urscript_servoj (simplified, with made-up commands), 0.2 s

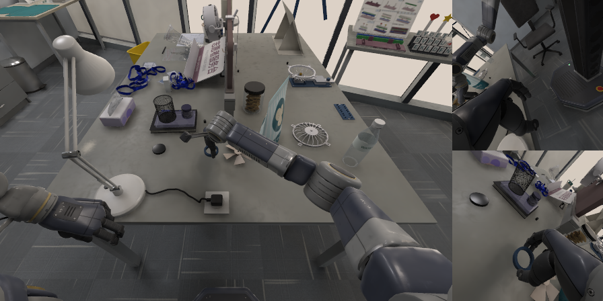R joints 2 63 -68 61 32 -65 42, 619 57 67, 1 0 -100, 96 27 1, 47, tips 16 16 124, 24 79 125, 6 78 125, -10 40 60, -21 40 54. L joints 102 57 -78 115 101 -106 -73, 269 302 133, 0 0 -100, 0 100 0, 50, tips 15 -14 124, 23 -79 125, 6 -79 125, -10 -40 66, -21 -39 59. Torso joints 514. Base. Head 0 48. Camera 112 2 624, 67 0 -74, 0 -100 0
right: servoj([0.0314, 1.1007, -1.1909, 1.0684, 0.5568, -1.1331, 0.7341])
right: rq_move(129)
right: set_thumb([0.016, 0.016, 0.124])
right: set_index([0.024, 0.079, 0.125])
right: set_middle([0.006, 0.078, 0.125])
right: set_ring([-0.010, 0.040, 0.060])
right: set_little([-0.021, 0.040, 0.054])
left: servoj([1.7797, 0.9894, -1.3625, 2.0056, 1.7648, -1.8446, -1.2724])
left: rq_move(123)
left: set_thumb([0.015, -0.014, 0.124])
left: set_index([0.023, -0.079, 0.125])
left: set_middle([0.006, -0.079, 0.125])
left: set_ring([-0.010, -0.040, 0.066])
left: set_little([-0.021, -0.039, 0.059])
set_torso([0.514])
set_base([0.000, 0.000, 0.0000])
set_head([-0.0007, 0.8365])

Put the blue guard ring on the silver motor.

right: servoj([0.1696, 1.1083, -1.1817, 1.2741, 0.5994, -1.2562, 0.6930])
right: rq_move(169)
right: set_thumb([0.017, 0.035, 0.121])
right: set_index([0.023, 0.069, 0.124])
right: set_middle([0.006, 0.069, 0.123])
right: set_ring([-0.010, 0.041, 0.058])
right: set_little([-0.021, 0.040, 0.053])
left: servoj([1.7809, 0.9880, -1.3648, 2.0043, 1.7623, -1.8441, -1.2751])
left: set_little([-0.022, -0.039, 0.059])
set_head([-0.0029, 0.8363])
